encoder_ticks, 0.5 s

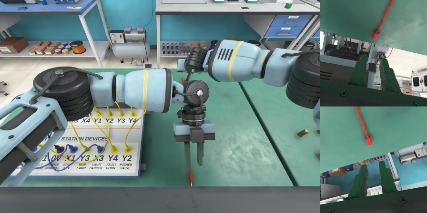R joints 112 17 -113 65 -123 45 -105, 741 -132 940, 69 1 -72, 5 100 7, 21. L joints 103 -3 -99 81 -53 83 81, 291 -104 938, -68 -6 -73, 5 -100 3, 24. Torso joints 455. Base. Head 0 51. Camera 160 0 1365, 63 0 -78, 0 -100 0
3321,2244,765,2793,652,2562,853,21,3221,2017,923,2968,1447,2997,2967,24,455,0,0,2048,2047,2629

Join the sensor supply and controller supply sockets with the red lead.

3266,2228,733,2772,534,2514,899,21,3153,2001,889,2892,1442,2997,2932,24,455,0,0,2048,2048,2629
